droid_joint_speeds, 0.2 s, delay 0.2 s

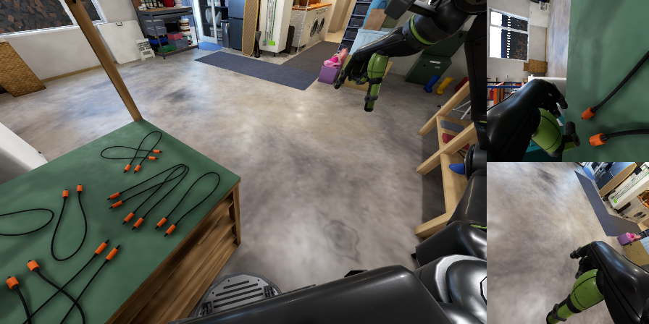R joints 82 66 -33 109 79 -109 32, 425 -359 310, 0 0 -100, 100 0 0, 72, tips 15 -12 123, 15 106 124, 6 44 74, -10 40 67, -21 39 59. L joints 82 76 -100 49 79 -28 -22, 481 778 31, -3 58 -81, -100 -5 0, 13, tips 17 -27 107, 18 -67 108, 6 -43 74, -10 -40 66, -21 -39 60. Torso joints 377. Base. Camera 99 -15 494, 66 -14 -74, -21 -98 0

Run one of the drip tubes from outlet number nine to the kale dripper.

[0.00, 0.00, 0.00, 0.00, 0.00, 0.00, 0.00, 0.25, 0.000, 0.000, 0.000, 0.000, 0.000, 0.000, 0.000, 0.000, 0.000, 0.000, 0.000, 0.000, 0.000, 0.000, 0.000, -0.03, 0.01, 0.04, -0.01, 0.19, -0.01, -0.21, 0.86, 0.000, 0.000, 0.000, 0.000, 0.000, 0.000, 0.000, 0.000, 0.000, 0.000, 0.000, 0.000, 0.000, 0.000, 0.000, 0.000, 0.000, 0.000, 0.00]
